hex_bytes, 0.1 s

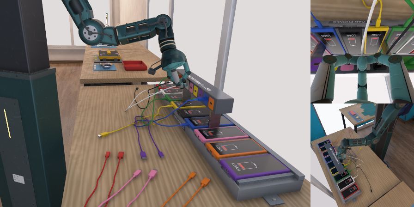R 129 264 897, 49 86 13, 22 -27 94, 20, tips 0 -16 138, 16 9 139, 18 -11 117. Base. Camera 412, 2 36 93, 100 -4 0

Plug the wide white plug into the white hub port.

8018017F9800800800E618007DF7F181A80D7EF73586D87A800800800
